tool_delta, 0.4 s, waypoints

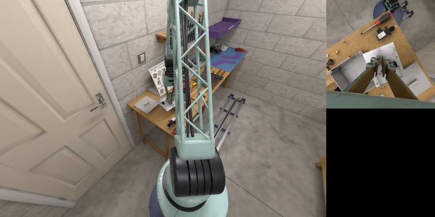R 62 703 741, 2 98 -18, -98 -1 -18, 9. Base. Head -51 47. Camera 1653, 0 73 68, 100 0 0

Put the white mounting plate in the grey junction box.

R468460486491499554491 B500500500
